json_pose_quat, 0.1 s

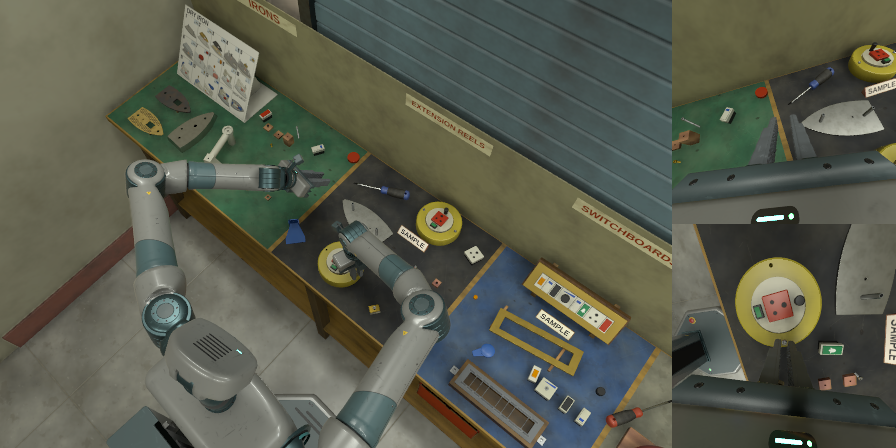R 573 151 55, 0 1 -100, 96 -28 -1, 12. L 718 442 132, 70 -9 -71, -12 -99 0, 24. Camera 105 -362 1657, 30 38 -88, 71 -70 -6
{"right": {"position": [0.573, 0.151, 0.055], "rotation": [0.005, -0.800, -0.600, -0.002], "gripper": 0.012}, "left": {"position": [0.718, 0.442, 0.132], "rotation": [0.025, 0.922, -0.057, 0.381], "gripper": 0.024}}

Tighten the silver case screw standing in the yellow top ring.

{"right": {"position": [0.578, 0.151, 0.055], "rotation": [0.005, -0.576, -0.818, 0.001]}}
